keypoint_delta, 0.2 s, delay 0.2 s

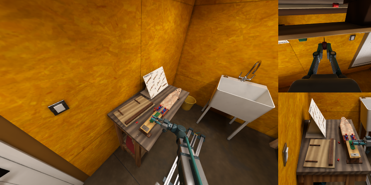R 120 671 494, -86 -3 51, -51 1 -86, 11. Base. Camera 788, 0 62 79, 100 0 0

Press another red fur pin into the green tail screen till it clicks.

R500503499495499490506499508
